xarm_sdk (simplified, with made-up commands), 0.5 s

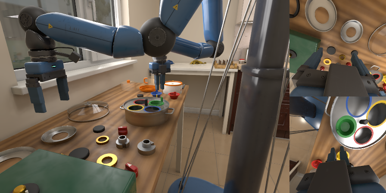R 286 -102 120, 0 0 -100, 89 45 0, 17. L 582 274 165, 0 0 -100, 0 -100 0, 94. Base. Camera 227 681 322, 16 -94 -30, -99 -16 -3
right.set_servo_cartesian([286.5, -101.7, 120.2, -179.9, -0.1, 117.1])
right.set_gripper_position(151)
left.set_servo_cartesian([581.7, 274.5, 164.7, 180.0, 0.0, 0.0])
left.set_gripper_position(850)
base.move(0.0, 0.0, 0.0)

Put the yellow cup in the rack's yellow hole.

right.set_servo_cartesian([308.4, -182.8, 95.4, -179.9, 0.4, 100.2])
left.set_servo_cartesian([581.7, 274.3, 164.8, 180.0, 0.0, 0.0])
base.move(-0.2, 0.0, 0.0)
